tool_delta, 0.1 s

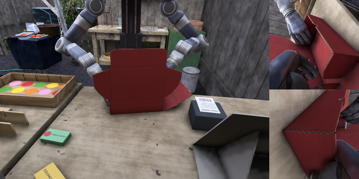R -105 421 598, 3 73 -68, 99 6 11, 4, tips 12 38 122, 19 57 125, 5 57 124, -12 57 121, -28 62 109. L 128 372 653, 0 85 -53, 99 6 9, 19, tips 15 -30 124, 21 -65 125, 5 -64 125, -12 -64 121, -28 -65 109. Base. Camera 445, 1 49 87, 100 -2 0

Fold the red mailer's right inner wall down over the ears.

R502500504501498500497t508531485i500483493m500492496r500497499l500501500 L493503478506521496501t500501500i500499500m500499500r500499501l500498500 B500500500
